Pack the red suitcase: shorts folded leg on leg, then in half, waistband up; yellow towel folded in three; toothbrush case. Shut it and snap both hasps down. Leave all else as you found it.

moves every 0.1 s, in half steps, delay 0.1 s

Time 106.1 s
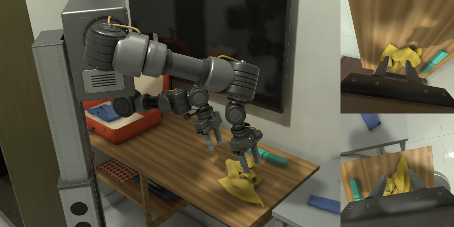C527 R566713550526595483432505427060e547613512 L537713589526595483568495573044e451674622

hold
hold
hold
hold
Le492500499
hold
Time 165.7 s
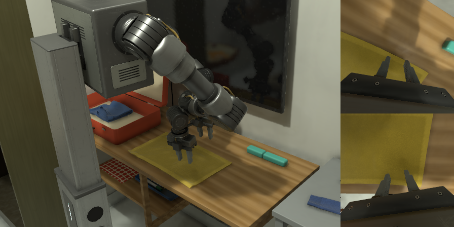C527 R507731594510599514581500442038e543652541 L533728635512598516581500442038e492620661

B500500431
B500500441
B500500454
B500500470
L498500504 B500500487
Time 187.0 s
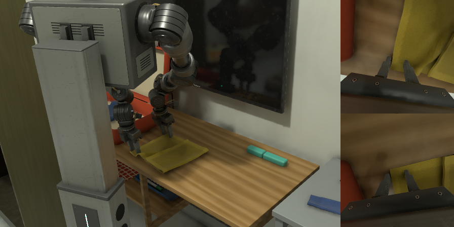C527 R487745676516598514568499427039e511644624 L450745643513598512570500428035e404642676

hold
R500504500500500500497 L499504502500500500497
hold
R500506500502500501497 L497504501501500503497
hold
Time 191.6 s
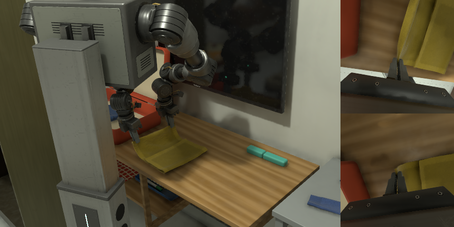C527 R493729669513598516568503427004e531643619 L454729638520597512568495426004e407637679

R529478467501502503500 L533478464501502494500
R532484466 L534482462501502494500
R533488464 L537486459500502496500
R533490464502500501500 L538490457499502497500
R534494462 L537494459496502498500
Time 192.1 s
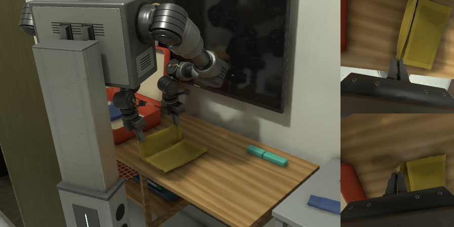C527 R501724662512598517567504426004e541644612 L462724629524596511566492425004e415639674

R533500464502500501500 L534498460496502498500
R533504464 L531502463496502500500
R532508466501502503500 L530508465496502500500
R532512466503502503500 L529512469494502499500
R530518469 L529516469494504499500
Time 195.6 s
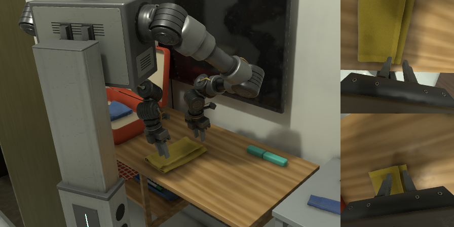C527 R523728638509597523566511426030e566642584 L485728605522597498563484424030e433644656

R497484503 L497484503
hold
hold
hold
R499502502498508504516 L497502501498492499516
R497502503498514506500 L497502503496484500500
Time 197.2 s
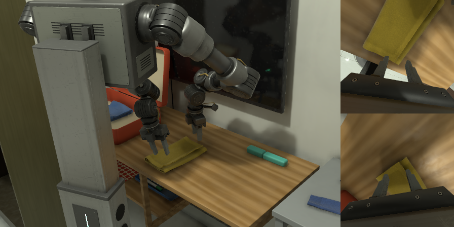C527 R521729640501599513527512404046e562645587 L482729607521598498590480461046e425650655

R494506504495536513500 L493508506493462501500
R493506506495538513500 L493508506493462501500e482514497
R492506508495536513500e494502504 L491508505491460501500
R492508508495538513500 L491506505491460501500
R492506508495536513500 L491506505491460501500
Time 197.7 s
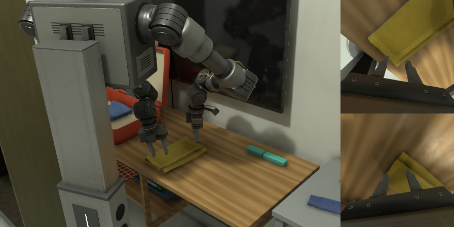C527 R519731641494599509496509400046e560646587 L480730609521598499597479492046e420654653

R493506506494538515500 L493506506493462501500
R493506506494536515500 L493508506492462503500
R493508506495536513500 L493508506492462503500
R492506508495534513500 L493508506493462501500
R492506508495534511500 L493506506493464501500
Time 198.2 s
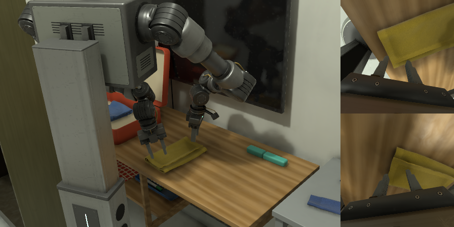C527 R518732643486599507466502406046e558648586 L478732610519598499595481524046e415658651

R492504508495534511500 L493506506493466501500
R493506506495532511500 L493506506493466501500
R495504507495530511500 L492506503493468501500
R495504507495528511500 L494506504494470499500
R493504506496526509500 L494504504496472500500
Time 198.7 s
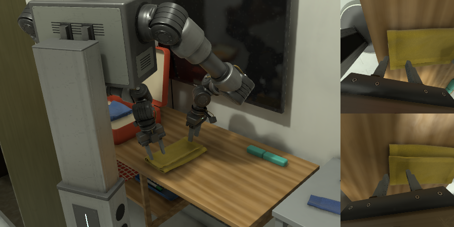C527 R516733644479598508445495417046e557650585 L477733611519598499586484548046e411660648

R493504506496526509500 L494504504496474500500
R494504504497524507500 L495504502495476502500
R498504504497520507500 L497504503496478500500
R499502502498512504500 L497504501497486501500
hold
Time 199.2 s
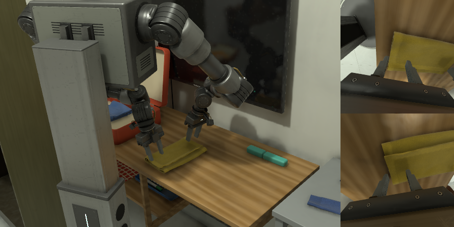C527 R515734646474596510429488430046e555651584 L476735612519598499573487567046e407663646

L500500500
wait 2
R500506500 L500504500
R500514500 L500512500
R500524500 L498524499
R500532500 L498532499
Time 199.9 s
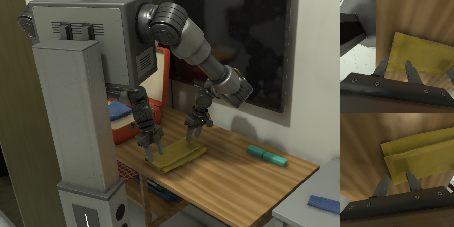C527 R515736646474596510429488431046e554652584 L476736612518598499573487568046e407663646

R500536500 L498536499
R501536503 L500534500
R501528503 L498528499
R502520501 L498520499
R500510500 L500512500
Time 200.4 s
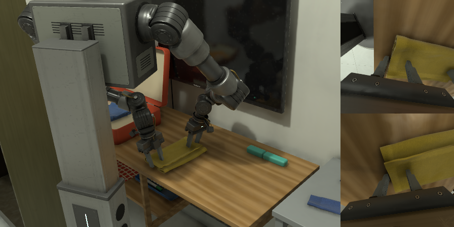C527 R515743646474596510429487431047e551654585 L475744612518598499573487568046e407663646

hold
hold
hold
R500502500500500500497 L500502500500500500497
R498502499
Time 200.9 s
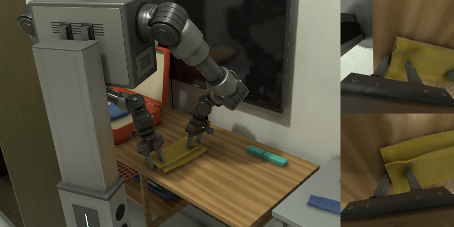C527 R515744646474596510429487431047e551654585 L475744612519598499573487568046e407663646

R497502497 L501502503500500500497
R495502496500500500497 L503502503
R495502496500500500497 L505502504499500502497
R494502493500500500497 L506502507
R494502493500500500497 L506502507499500502497
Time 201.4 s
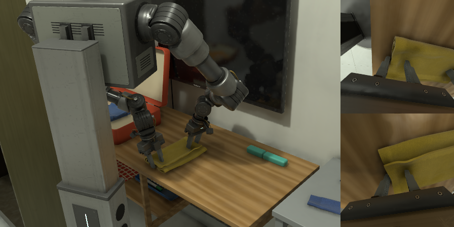C527 R514744645473596510429487431039e551654584 L476744613519598499572487568039e407663646

R494502493500500500497 L506502507
R495502496500500500497 L502502505500500500497
R495504496500500500497 L503502503
R497504497500500500497 L499502502500500500497
R499504497500500500497
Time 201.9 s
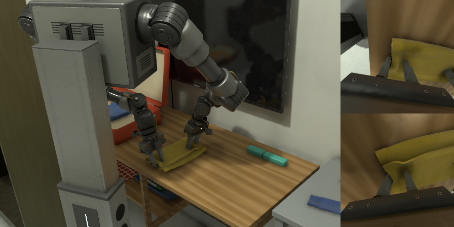C527 R513744644473596510429487431032e551654583 L477744614519598499572487568030e408662646

R499502497500500500497 L497502501499500502497
hold
R500504500501500498497 L498504499499500502497
R500504500
R500504500501500498497 L498504499500500500497
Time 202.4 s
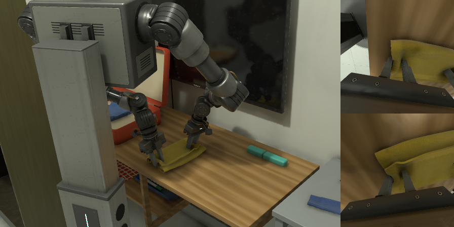C527 R513744644473596510429487431028e551655583 L477744614519598499572487568026e408662646

hold
R503504499500500500497 L498504499497500501497
hold
R502504501500502500497 L498504499499500502497
hold
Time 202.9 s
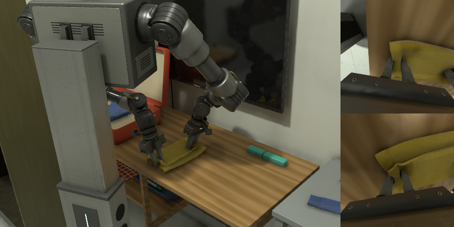C527 R513744644473596510429487431022e551655583 L477744614519598499572487568021e408662646

R502504501501500498497 L496504498499500502497
hold
R502504501501500498490 L496504498497502501490
R502504501500502500490 L496504498499502502490
R504504500500502500492 L496504498499500502493
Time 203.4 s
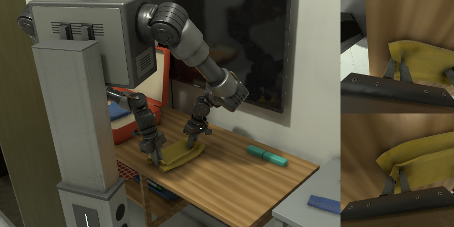C527 R513744644473596510429487431015e551655583 L478744614519598499573487568014e408662646

R504504500500500500492 L496504498499500502493
R503504499501500498494 L496504498499500502493
R503504499501500498494
R503506499501500498494
hold
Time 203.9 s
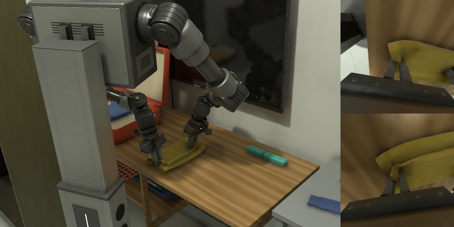C527 R513744644473596510429487431013e551655583 L478744614519598499573487567013e408662646

hold
R502496501 L496498498
R502488501 L496488498e501498507
R504478502 L496480500
R502472501 L497472501
R501466503 L499466502
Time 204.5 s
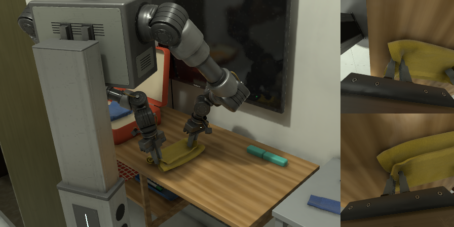C527 R513741644473596510429487431011e553654582 L477742614518598499573487567012e408662647

R498464504 L499464502
R500460504501500498500 L499462506
R501458507 L501460507497498501500
R502456510502500496500 L502458510497498503500
R503458512504498495500 L502458512
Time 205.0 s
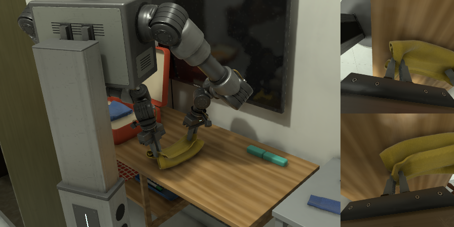C527 R513732645474596511428488431011e556652583 L477733615518598498572488568012e409662647

R503458514504498495500 L502458516496500505500e527484514
R502460516504498495500 L503458519496498505500e533472529
R503460519504500495500 L504460521e538462542
R505464519e517476520 L501464522496498505500e534458547
R505466519503500497500e522470525 L501468522e532456548
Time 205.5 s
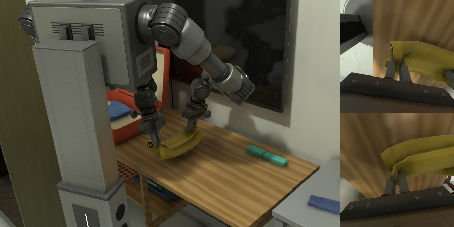C527 R514723648477596514429493430011e557649585 L478724619516599496572491569012e414658652

R505468519e520470524 L502468520e528454547
R504474517503500497500e512480518 L503474519498500504500e524460541
R503478514e511482515 L502476516e519466532
L501486509e512480518
L500494504
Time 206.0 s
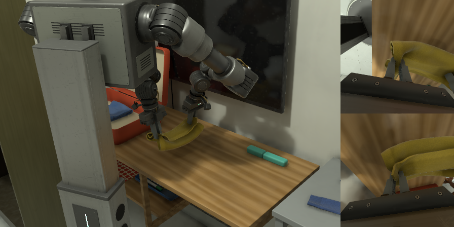C527 R515716653479597516428496430011e561643590 L479716624514599494572494570012e420647662

R500500500
hold
hold
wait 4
R501494507 L499494508498500499500
R502488516499502497500e503484523 L498488519497502497500e491482527
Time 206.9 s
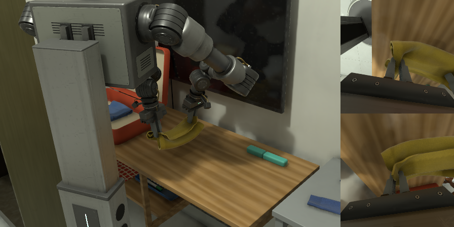C527 R515716653479596516428496430011e561643591 L479716624514599494572494570012e421647663

R502482525e506470537 L498482530498502495500e488470543
R503480529496504498500e507462544 L498480536499504493500e487460551
R504478532496504498500e507460544 L497478538499504493500e487458551
R506476533496506498500e505460545 L499476539499504493500e485456550
R503478528e502464540 L499480532498504495500e486462542
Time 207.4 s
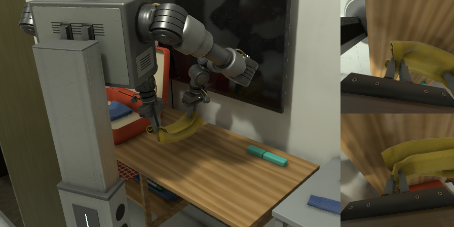C527 R516711660481597515426496433011e563635600 L479711632519598493573491568012e417638673

R504482521498504499500e502472531 L500484526498504495500e488470534
R502490512 L500490515
L499494506
R499498502
hold
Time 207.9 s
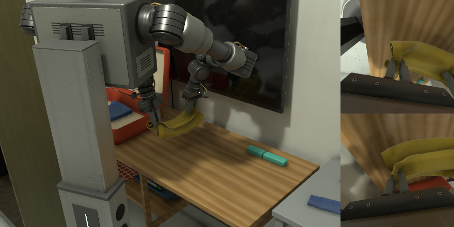C527 R516709663482597514425495434011e563632604 L479709636521597491574490566012e416634678

hold
hold
B500500504
B500500515
B500500531
L497500501 B500500547
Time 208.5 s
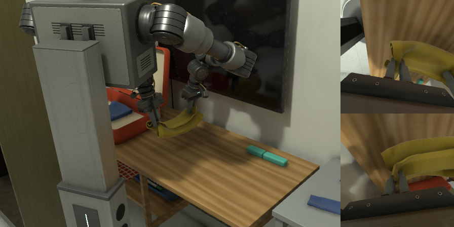C527 R514709665481597514427495432011e561632609 L477709637521597492572490568012e411634677

L495500502 B500500560
R495500502 L494500504 B500500569
B500500574
R497498501 L498498499500498500500 B500500575
R500498500500498500500 B500500572
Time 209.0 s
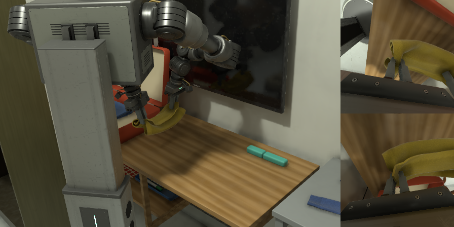C527 R489709681479597509444495417011e547632639 L459709645523597497555490583012e385634669

B500500566
B500500554
R503500499 B500500542
L503500499 B500500526
hold
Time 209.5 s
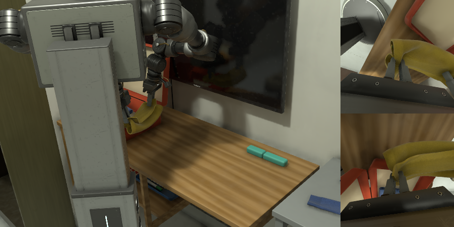C527 R466709689478597504462495408010e534632656 L443709649523597501538490592012e369634659

R505500498500502500500
L503500499
hold
hold
L498500499
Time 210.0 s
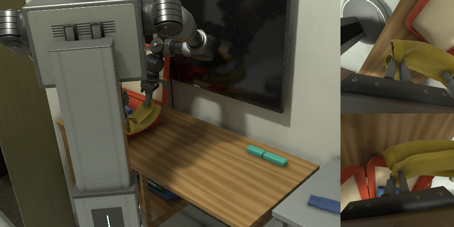C527 R465709689477597504462495408010e532632658 L443709649523597502536490593012e368634658

hold
hold
hold
R499498506501504498500 L494498508499502502500
R496498514503506499500 L488498517499506502500e494478515
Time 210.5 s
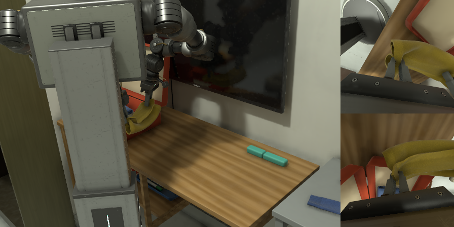C527 R465709689478597504462495408010e532632658 L443709649523597502536490593012e368634658

R496498520503510497500 L485498526497508501500e491466522
R496498524505510498500 L484500528497510501500e489466521
R495498526506512496500 L482498532497510503500
R495498528506514496500 L480498533497510503500
R493498527506514496500 L478498536497512503500
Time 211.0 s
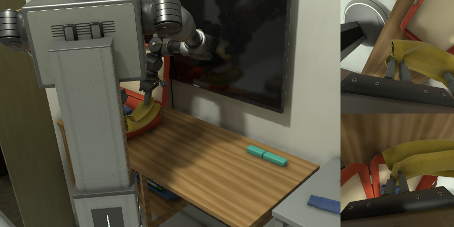C527 R464709694480598508456499410010e530631659 L440709654521598499542492590012e366629662

R493498532506516496500 L475498537497512503500
R490498533509516495500 L474498541497514503500
R490500535509518495500 L473500543496514505500
R490500535506518496500 L472500545496516505500
R487500536505518498500 L471500548498516506500
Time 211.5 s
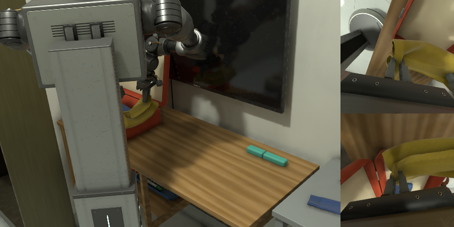C527 R462709701485598516445505417010e525631661 L434709663519598494551495586012e363624664

R485500539505516498500 L466500549500516504500
R484502539504516500500 L464502554501518503500
R481502540503516499500 L464504554503518503500
R480504537502516501500 L465506552502518505500
R481506535504516502500 L468506545502518505500
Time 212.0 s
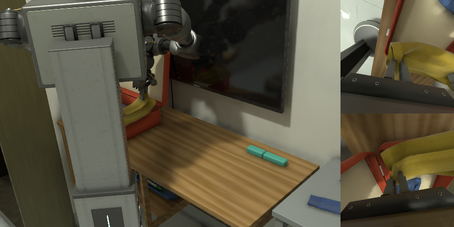C527 R458709710488597521434508425010e518631664 L426709675515599491563497578012e362619667

R486508529504514502500 L473508538500518504500
R489514521504510500500 L480514526501512503500
R489522515 L486522518
R491534511500502500500 L489534511502502501500
R492542509 L492542508
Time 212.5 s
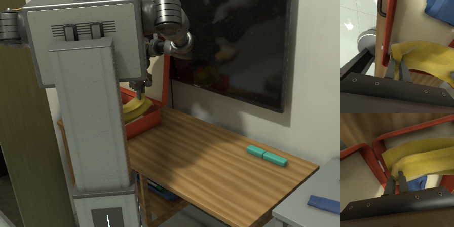C527 R454713716490597524427509432010e510632665 L420713684511599491571498570012e363618667

R495544507 L493544506
R498542506 L496542505
R498536504 L497536503
R499532502 L498534499
R497528501 L498530499
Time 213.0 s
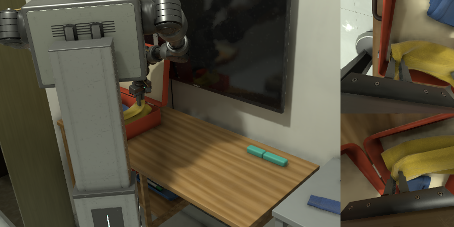C527 R453722718489597523427508432010e505635663 L419722685511599491572498570012e366623665

R498526499 L498528499
R500524500 L500524500
R502522501 L499520502
R500514500 L500512500
hold
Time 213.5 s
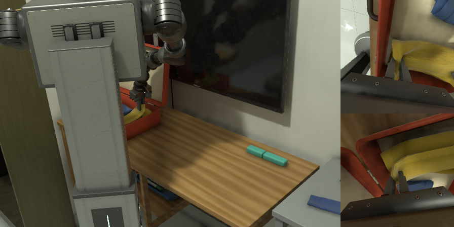C527 R453728718489597523427508432010e502636662 L419728685511599492572498570012e369626663

hold
hold
hold
R500504500 L500504500
R499508502 L499508502
R499514502 L497514501
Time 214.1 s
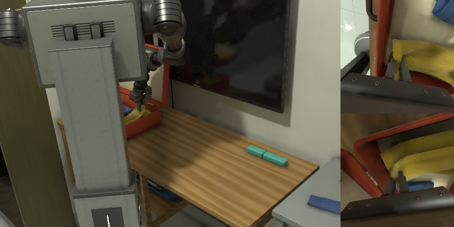C527 R453729718489597523427508432010e501637662 L419729685511599492572498570012e369627663

R497516503 L497516503
R497520503 L495522502
R497522503 L495522502
R497524503 L495524502
R497524503 L497524503
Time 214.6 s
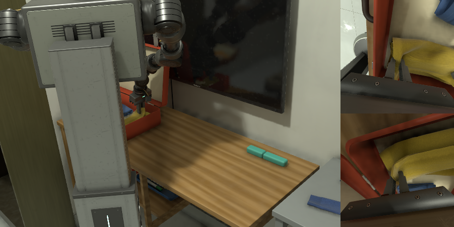C527 R452733719489597523427508432010e497638661 L418733686511599491572498570012e372629662

R497522503 L497524503
R497520503 L497520503
R497516503 L497516503
R497514501 L499512502
hold
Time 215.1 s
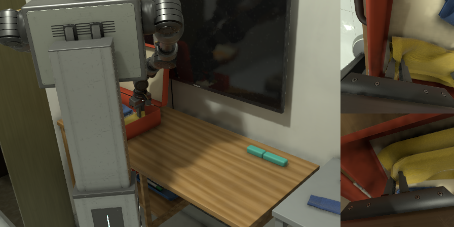C527 R451738719489597523427508432010e491638660 L417738687511599492572498570012e375632660

R500504500 L500502500
hold
hold
hold
R498500499500500500520 L500500500500500500518
hold
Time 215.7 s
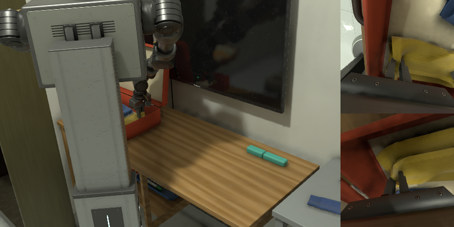C527 R451739719489597523427508432010e490639660 L417739687511599492572498570012e375632660

R499498497 L501498503
R499496497 L501496503
R499490497 L501490503
R498486499 L500486500
R500476500 L500476500
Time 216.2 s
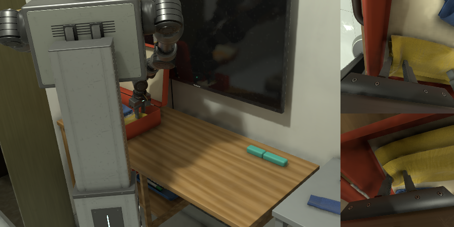C527 R451737719489597523427508432030e492639660 L417738687511599492572498570030e375631660

R500468500 L502470501
R499456497 L502458501
R497448497e537482516 L502448501
R495438496 L502438501499500497500
R496432494 L500432500500500496500
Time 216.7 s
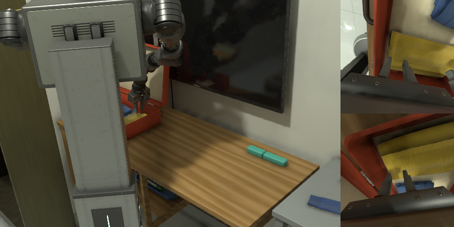C527 R450727719489597524427509432030e500636663 L418727688511599492572498570030e368626664

R497430492497500501500 L498430499501500494500
R498430490 L501430498502498494500
R501436487 L501434498502498494500
R501442487 L502440496501500494500
R500452489499498502500 L499450497501500494500
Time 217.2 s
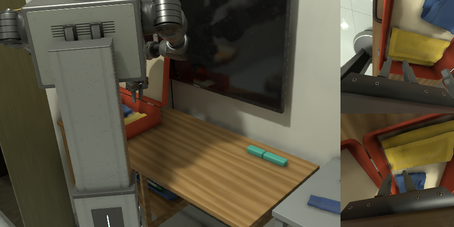C527 R450713716489597523427508432030e506632665 L418713687515599493571494570030e360620666

R499462491 L498460499
R501476494 L498478499
L500490500
hold
hold
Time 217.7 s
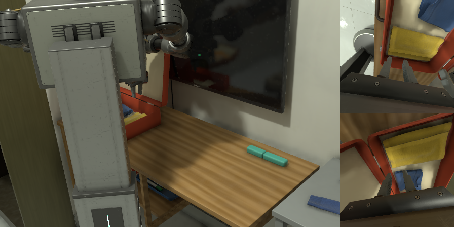C527 R450706715488597523427507432030e509630666 L418706687518598494571492570030e355616667

hold
B496500504
B484500517
B468499534
R495494491 L495496491 B454498550
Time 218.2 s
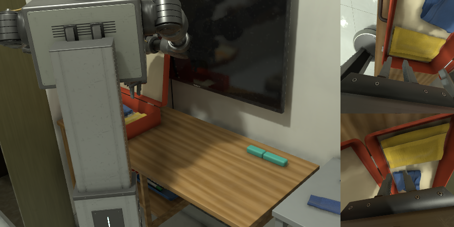C527 R447707713487597521429506430030e508630665 L415707684518598493569493572030e354616664

B446497558
R494492484 B444497559
B450498553
B463499538
R507508514 B479499521
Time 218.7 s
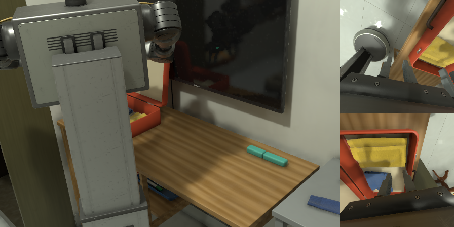C527 R420705682483597520445508417030e488630650 L395705647519598499553491584030e338616616

R506512518 L503510519498500499500
L501506513
hold
R500496496
hold
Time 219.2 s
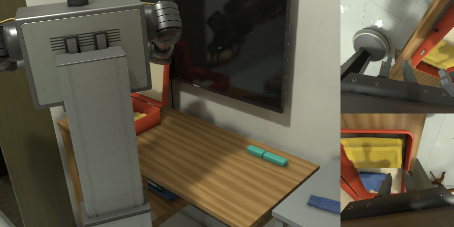C527 R419707683483597519446507416030e488630649 L394707648519598498552492585030e338616613

hold
hold
hold
hold
hold
